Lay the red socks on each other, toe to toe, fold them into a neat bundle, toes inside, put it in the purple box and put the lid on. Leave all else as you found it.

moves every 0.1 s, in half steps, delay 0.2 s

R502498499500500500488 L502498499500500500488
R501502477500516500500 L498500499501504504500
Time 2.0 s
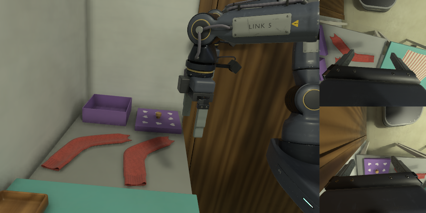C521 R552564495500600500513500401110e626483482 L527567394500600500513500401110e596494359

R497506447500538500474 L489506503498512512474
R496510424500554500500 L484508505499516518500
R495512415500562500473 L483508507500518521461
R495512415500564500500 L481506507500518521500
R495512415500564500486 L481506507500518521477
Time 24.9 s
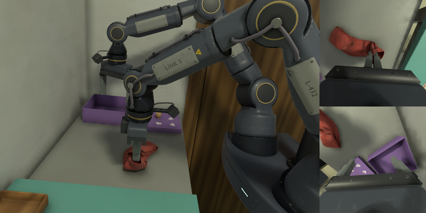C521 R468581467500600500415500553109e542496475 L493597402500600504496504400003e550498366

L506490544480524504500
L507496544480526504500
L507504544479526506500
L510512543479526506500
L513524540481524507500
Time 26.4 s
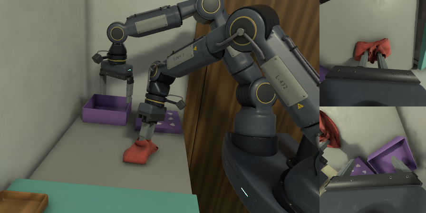C521 R468581467500600500415500553109e541496475 L498603426484595472454468418026e553505394

L515498519521500487500
L513500519525500487500
L510504516525500487500
L509516511521500487500
L510526509516500490500
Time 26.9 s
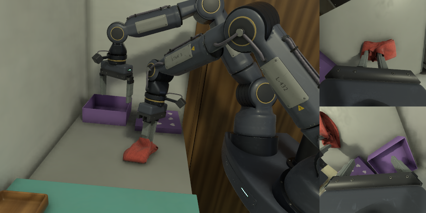C521 R468581467500600500415500553109e541496475 L500603430492599487451485414026e549505387

L506520506
L504504501
L502472501502500499500
R504498495 L505442497504500499500
R518504470 L514422490504500499500
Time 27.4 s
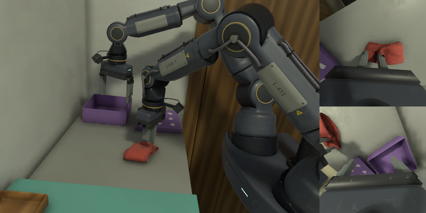C521 R468581467500600500415500553109e542496475 L502607432498600496451496413026e547506384

R534510443 L527416479505500497500
R544512424e515484486 L550438461
R548514417e513486483 L571466444e545452441
R550516413 L581478439
R551518409 L582480435
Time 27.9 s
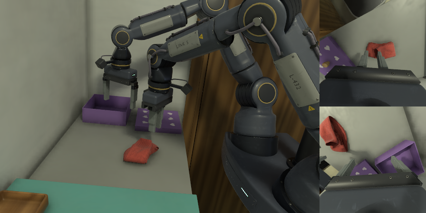C521 R475584454500600500415500553109e545493472 L509589426500600500451500413026e557493372

R549516415 L579482439
R549516415 L576484442
R545514422 L565486451
R539514433 L549488463
R533510445 L527492479
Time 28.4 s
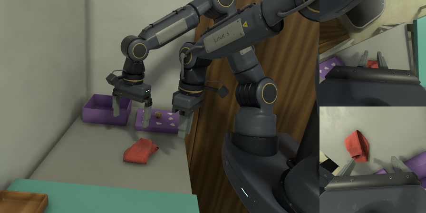C521 R488589431500600500415500553109e547490463 L530584410499600500450500413026e573483356

R525506458 L511496493
R513504477
hold
hold
hold
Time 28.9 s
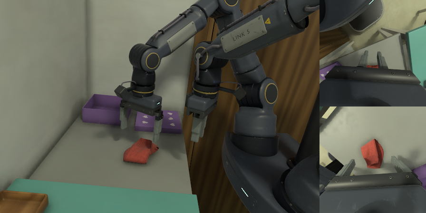C521 R494591420500600500415500553109e547490458 L535583406500600500451500413026e576482354

R506518506500498500500
R511540512500496500500
R511552512500496500500
R508550507500496500500e477516499
R505548504
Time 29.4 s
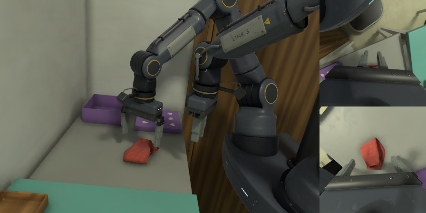C521 R495599421500600500414500551109e545492458 L535583406500600500451500413026e576482354

R503544503
R504534501
R502524501499500502470
R502514501
R502506501500500500460
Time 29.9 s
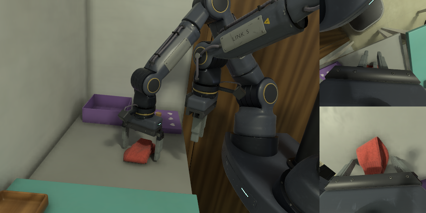C521 R496610422500600500413500550109e540495456 L535583406500600500451500413026e576482354

R502502499500500500460
R501500498500500500460
R501500498500500500460
R502500501500500500460
R502500501500500500490
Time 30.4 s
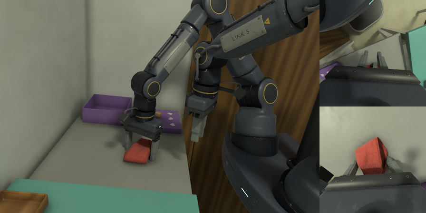C521 R496611422500600500413500550069e539496456 L535583406500600500451500413026e576482354

R502500501500500500490
R502500499500500500490
R502502499500500500490
R502500499500500500490
R502500501499500502490
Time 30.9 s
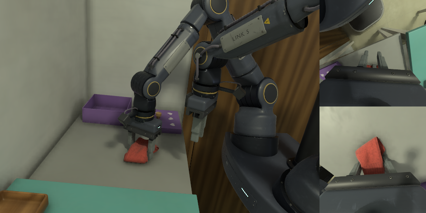C521 R496611422500600500413500550049e539496456 L535583406500600500451500413026e576482354

R500502500499500502490
R502500501500500500490
hold
R502500501500500500490
R500500500500500500490
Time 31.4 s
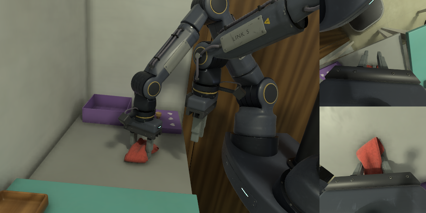C521 R496611422500600500413500550039e539496455 L535583406500600500451500413026e576482354

R500500500500500500490
R500500500500500500490
R502498501500500500490
R502496501500500500490
R502492499500500500491
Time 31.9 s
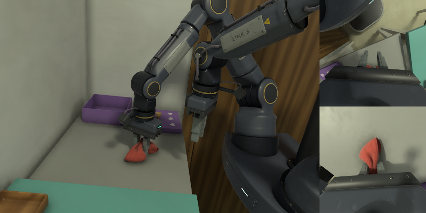C521 R496611422500600500413500550017e539496455 L535583406500600500451500413026e576482354

R502470499500500500494
R502444501500500500494
R499418504499498502495
R495404511500498500495
R484408531500494500500
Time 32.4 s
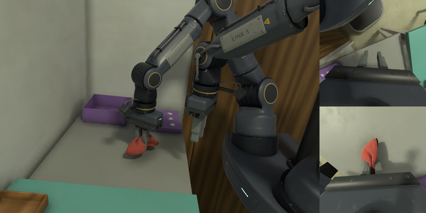C521 R496600422500600500413500549010e545492459 L535583406500600500451500413026e576482354

R473424554500488500500
R460448578500486500500
R452474588501484498500e490510539
R449490591502482499500e483516537
R449496591502480501500
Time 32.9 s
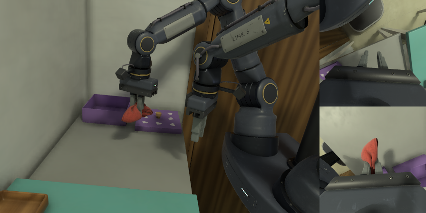C521 R487582439500600499408500539010e550489469 L535583406500600500451500413026e576482354

R451498594500480500500
R451498594500480500500
R451498594501480502500
R449498593501480502500
R449498591500480500500
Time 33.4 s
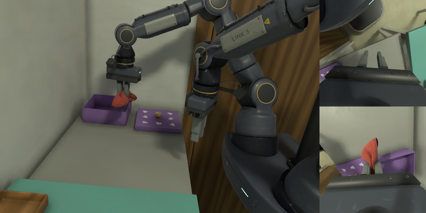C521 R472582465500600500402500522010e545494477 L535583406500600500451500413026e576482354

R451498592500480500500
R455504585502482501500
R461510572502484501500 L502500499
R472522550502488501500
R485530529499492502500
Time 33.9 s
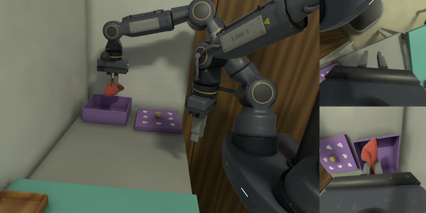C521 R459583488500600500400500506009e535505484 L535583406500600500451500413026e576482354

R494522513
R499506502
hold
hold
hold
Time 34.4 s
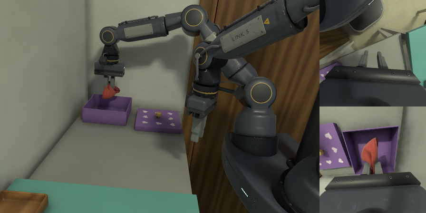C521 R457588492500600499400500502009e533508485 L535583406500600500451500413026e576482354

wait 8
R503528497502498499500
R504558495
R503572497
R502566499e484526512
R502554499
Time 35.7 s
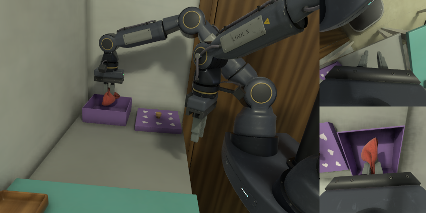C521 R457598492501600501400501502009e530511485 L535583406500600500451500413026e576482354

R502540499
R502520499
hold
hold
R502496499500498500540
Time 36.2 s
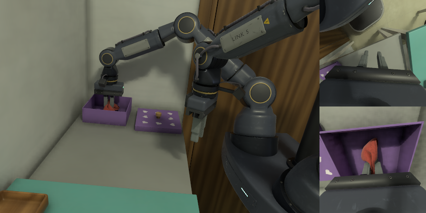C521 R457608492500600500400500502009e528515487 L535583406500600500451500413026e576482354

R501496498500500500540
R501494498500500500540
R502494499500500500540
R502494499500500500540
R502496499500500500540
R501496498500498500531
R502490499
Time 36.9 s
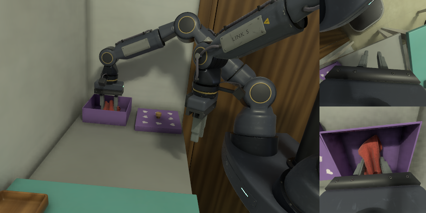C521 R457607492501600500400501502056e528515487 L535583406500600500451500413026e576482354

R502460499
R505426497500500500497
R516408496502502501500
R533408493504502501489
R564434488508500500500
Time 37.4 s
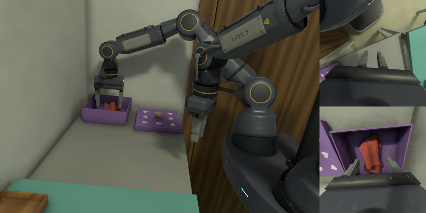C521 R458596492500600500400500502080e533509486 L535583406500600500451500413026e576482354

R592466486511502499481
R605488484511502499500
R610500483511502499493
R610506481511502499500
R606508482511502499496
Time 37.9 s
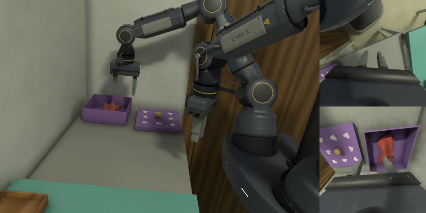C521 R479584489500600509400500503055e553492484 L535583406500600500451500413026e576482354

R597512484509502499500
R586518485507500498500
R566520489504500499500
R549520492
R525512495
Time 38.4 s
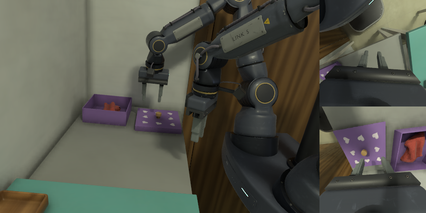C521 R505588484500599517400500504050e569485484 L535583406500600500451500413026e576482354

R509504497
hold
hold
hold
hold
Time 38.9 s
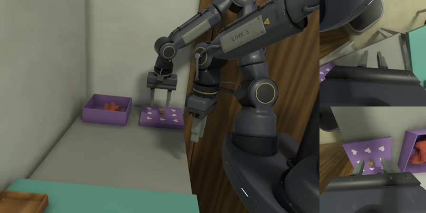C521 R509591484501599517400500505050e570484484 L535583406500600500451500413026e576482354

hold
R470496501500500500494
R437494502500500500487
R420494503
R415494505500500500480e436526497
R413492505
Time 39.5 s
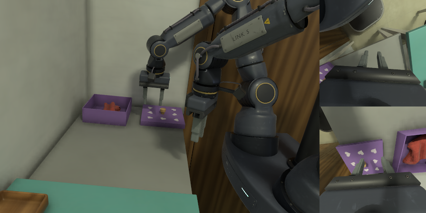C521 R498590484501599517400500505039e561487483 L535583406500600500451500413026e576482354

R411492504502500501493
R411492504
R413494505499500502493
R413498505
R419508505
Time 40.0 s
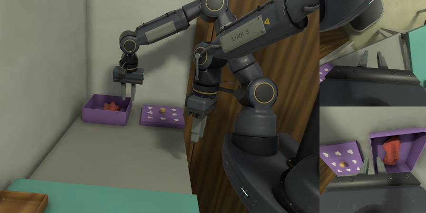C521 R473589486501599517400501505016e543497480 L535583406500600500451500413026e576482354

R440536511
R465562519
R487566523
R499558525501500502504
R503546524
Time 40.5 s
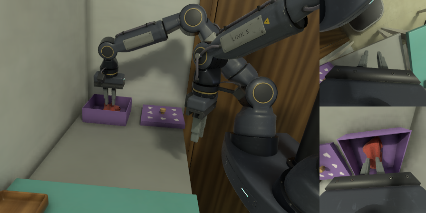C521 R458600490501599517400501505016e529509480 L535583406500600500451500413026e576482354

R503530518
R503514511
hold
hold
hold
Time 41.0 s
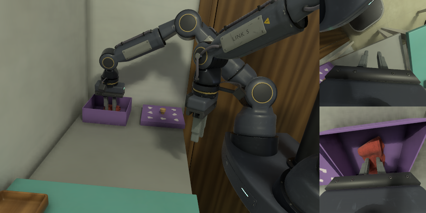C521 R459607494500598517400499505020e528512481 L535583406500600500451500413026e576482354

hold
R504478499500500500509e506494506
R504450499501500498524e515484507
R506424500
R515412500500500500507
R544430499
R573458499
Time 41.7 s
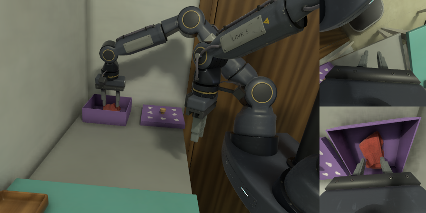C521 R460595494501598517400500505050e533506482 L535583406500600500451500413026e576482354

R591484503
R597498503
R598504501
R600506501
R597506503
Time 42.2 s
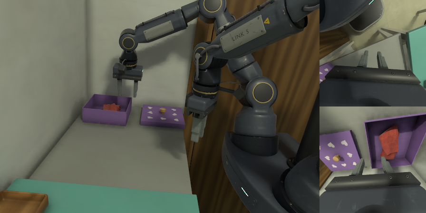C521 R481588495500598517400500505050e552492485 L535583406500600500451500413026e576482354

R597506503
R585504501
R577502502
R562502502
R548502500
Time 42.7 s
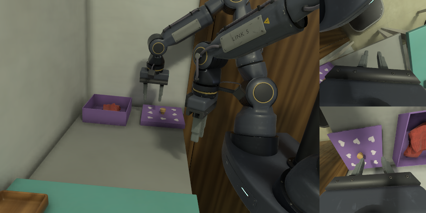C521 R506590495500598517400500505050e570485486 L535583406500600500451500413026e576482354

R528500498
hold
hold
hold
hold
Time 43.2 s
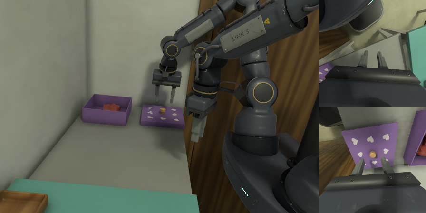C521 R514591496501599517400500505050e575484487 L535583406500600500451500413026e576482354

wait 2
R501520504
R502542507
R504548507
R502544507
R502536507
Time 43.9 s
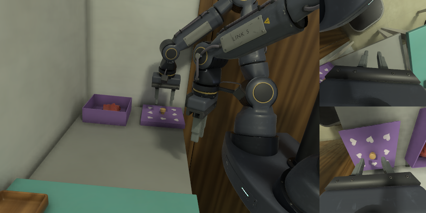C521 R514597497501599517400500505050e570485487 L535583406500600500451500413026e576482354

R503526505
R502512501
hold
hold
R502498499500500500460
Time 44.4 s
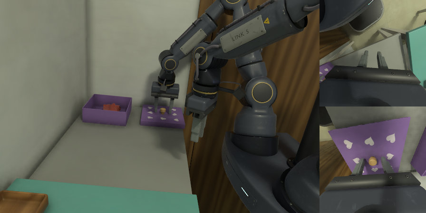C521 R514604498501598517400500505050e565487487 L535583406500600500451500413026e576482354

R502500499500500500460
R502498499502500501460
hold
R501498498500500500464
hold
hold
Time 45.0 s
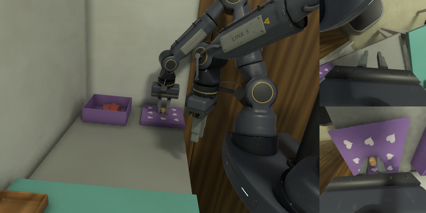C521 R514604498501598518400500505022e565487487 L535583406500600500451500413026e576482354

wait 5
R502500501
hold
hold
R502474501
R500444500
R499422498
R494416498
R472428496
